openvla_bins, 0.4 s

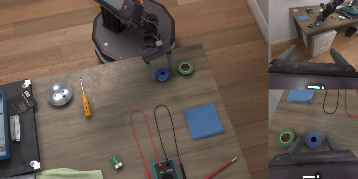R 112 -70 1340, 31 84 45, -89 42 -17, 76. L 297 -576 1397, -23 97 5, -95 -24 19, 110. Camera 1969, -4 -44 -90

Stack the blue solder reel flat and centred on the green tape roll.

130 136 135 128 128 128 140 128 128 128 128 128 128 255
